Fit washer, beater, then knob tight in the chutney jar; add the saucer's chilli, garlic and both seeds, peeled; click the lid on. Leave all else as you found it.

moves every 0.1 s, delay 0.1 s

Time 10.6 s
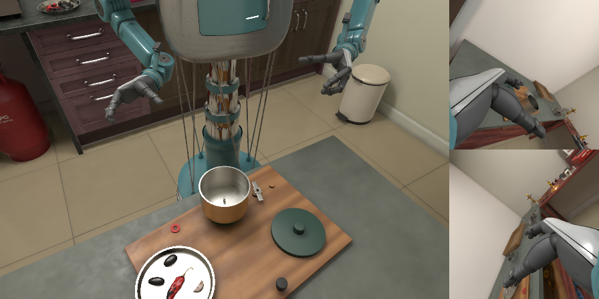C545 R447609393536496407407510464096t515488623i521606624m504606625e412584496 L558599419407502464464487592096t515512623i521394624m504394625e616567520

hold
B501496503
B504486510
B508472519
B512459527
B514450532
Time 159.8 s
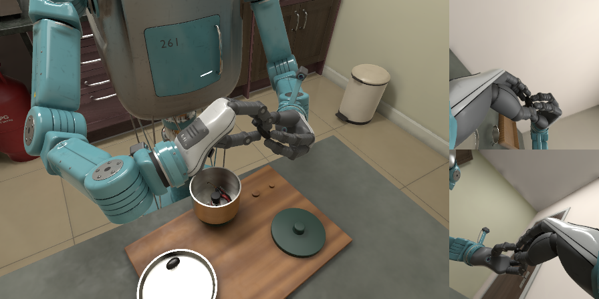C545 R514577338578545542540411521009t516533625i525557626m506557626e419596356 L518579339425455451450490586026t515477625i524435626m507436626e546619452

Lt500493499i500504499
hold
Li499503499m500502499
hold
hold
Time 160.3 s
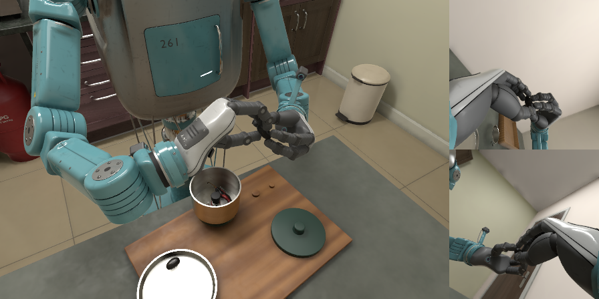C545 R514577338579545542540411521009t516533625i525557626m506557626e419596356 L518579339425455451450490586023t515475625i524436626m507436625e546619452

R499499500t501510497i498495498 Lt501494499i499504499
R498499499
R498498498
R498498498
Lt501493499i499505499m500503500
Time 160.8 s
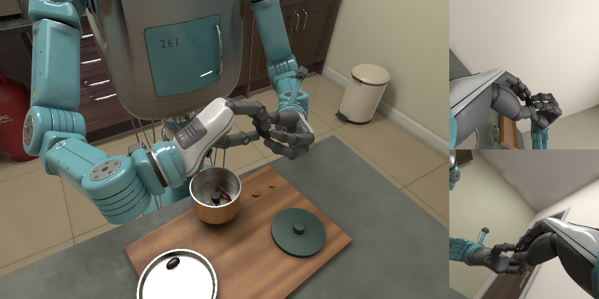C545 R513576338579545542540411521008t516534625i524557626m506557626e419596356 L518579339425455451450490586023t516474625i524437626m507436625e546619452

R499500500
hold
hold
hold
R501500500
R502501500
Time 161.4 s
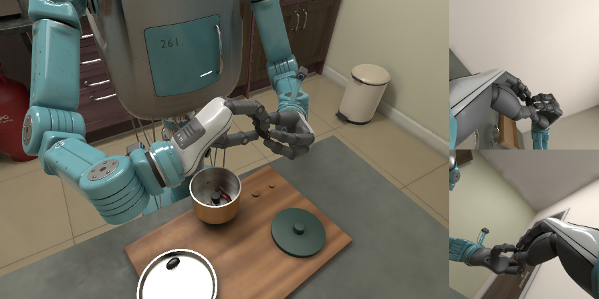C545 R513576337579545542540411521008t516534625i524557626m506557626e419596356 L518579339425455451450490586022t516474625i524437626m507436626e546619452

R502501499
R502500498t500509497i500496499
R502500497
hold
R501500498 Lt500495499
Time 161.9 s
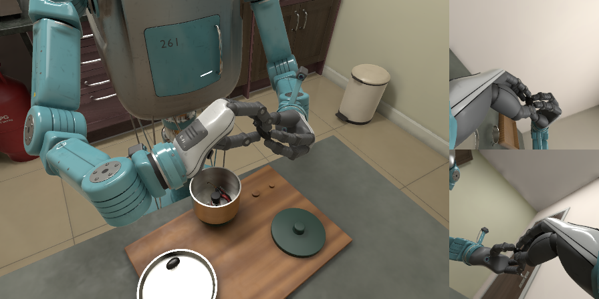C545 R514576337578545542540411521008t516534625i524557626m506557626e420595356 L518579339425455451450490586021t516473625i524437626m507436626e546619452

hold
Lt499494498i499506498m500505498
hold
hold
hold
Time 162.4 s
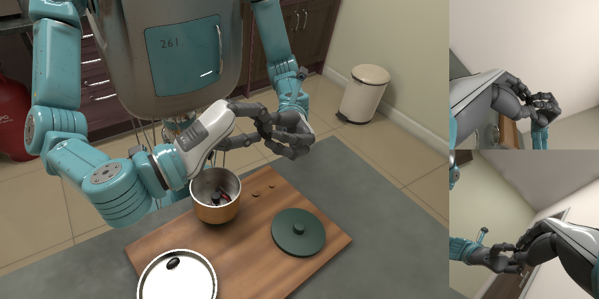C545 R514576337578545542540411522008t516534625i525557626m506558626e420595356 L519579339425455451450490586021t515472624i524437626m506436626e546619452

hold
hold
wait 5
Lt501495499
hold
hold
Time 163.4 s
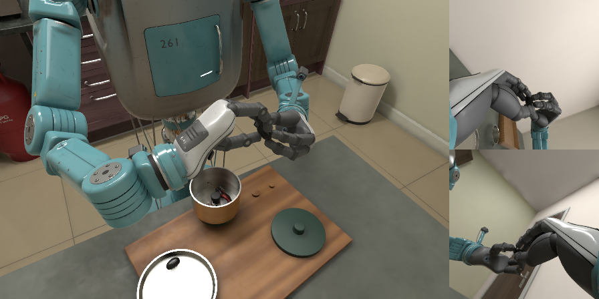C545 R514576337578545542540411522008t516534625i525557626m506558626e420595356 L519579339425455451450490586021t515472624i524437626m506436626e546619452

hold
hold
hold
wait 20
Rt499507498i498494498
hold
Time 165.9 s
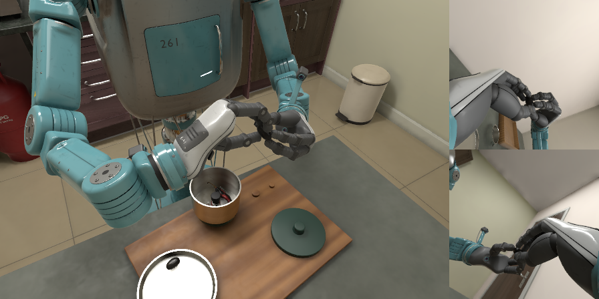C545 R514576337578545542540411522008t516534625i525557626m506558626e420595356 L519579339425455451450490586021t516472624i524437626m506436626e546619452

hold
hold
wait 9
R500500499
hold
R499499498
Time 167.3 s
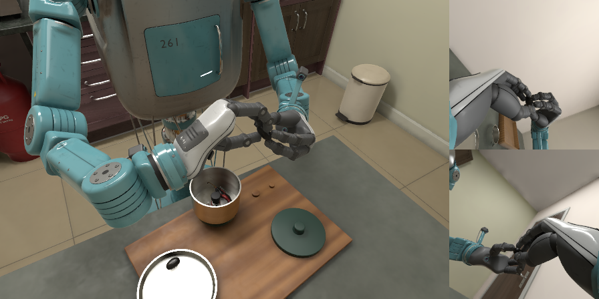C545 R514576337578545542540411522008t516534625i524557626m506557626e420595356 L519579339425455451450490586021t516472624i524437626m506436626e546619452

hold
R499499498
hold
hold
hold
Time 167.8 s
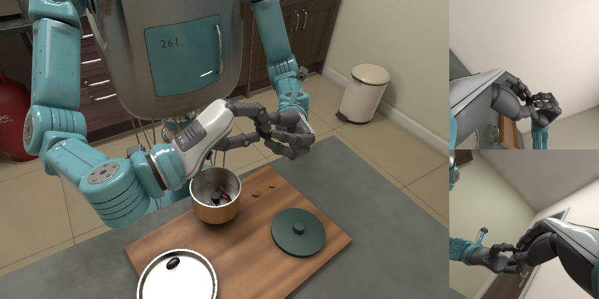C545 R513576336578545542540411522008t516534625i524557626m506557626e420595356 L518579339425455451450490586020t516472624i524437626m506436626e546619452

hold
R499500499
hold
R498499499
R498499499
